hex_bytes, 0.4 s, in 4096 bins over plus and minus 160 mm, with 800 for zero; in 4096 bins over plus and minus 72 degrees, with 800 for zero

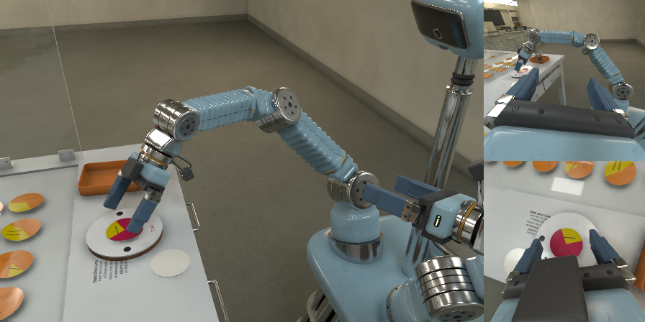R -248 528 687, -50 76 -42, -64 0 76, 94. L 245 400 586, -65 7 76, 74 26 62, 94. Camera 1362, 0 51 86, 100 1 0

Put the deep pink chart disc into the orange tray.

7EE7FD8258008008000008008007FF800800800000
